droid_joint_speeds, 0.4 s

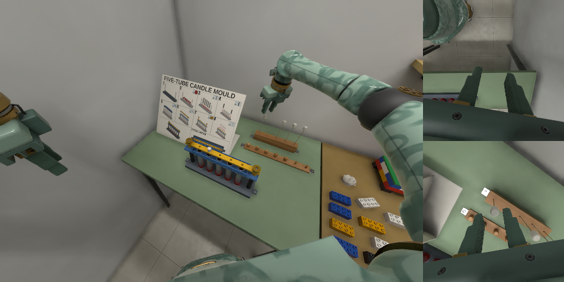R joints 90 44 -83 60 112 -98 41, 622 -385 991, 15 0 -99, 10 -100 2, 28. L joints 97 64 -70 124 154 -137 -120, 379 283 1118, 0 1 -100, 80 59 0, 35. Torso joints 345. Base. Camera 141 -16 1380, 66 -14 -74, -21 -98 0

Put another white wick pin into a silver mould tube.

[-0.14, -0.03, 0.01, -0.04, -0.12, 0.17, -0.08, 0.74, 0.00, 0.00, 0.00, 0.00, 0.00, 0.00, 0.00, 0.68, 0.000, 0.000, 0.000, 0.000]
